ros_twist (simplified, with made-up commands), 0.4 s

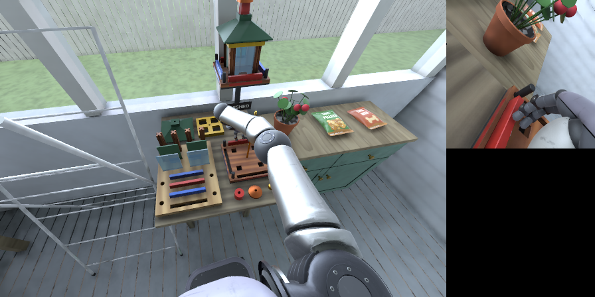R 613 -253 858, 0 -1 -100, -20 -98 1, 46, tips 13 10 104, 20 68 105, 5 69 105, -8 34 55. Base. Head -15 51. Camera 123 -20 1441, 61 -17 -78, -27 -96 0

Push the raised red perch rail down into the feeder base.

twist: {linear: {x: -0.004, y: 0.002, z: -0.013}, angular: {x: 0.01, y: 0.02, z: -0.01}}
gripper: {position: 0.046}
thumb: {thumb_x: 0.000, thumb_y: 0.000, thumb_z: 0.000}
index: {index_x: 0.000, index_y: 0.000, index_z: 0.000}
middle: {middle_x: 0.000, middle_y: 0.000, middle_z: 0.000}
ring: {ring_x: 0.000, ring_y: 0.000, ring_z: 0.000}
cmd_vel: {linear: {x: 0.000, y: 0.000}, angular: {z: 0.000}}
head: {pan: 0.00, tilt: 0.00}
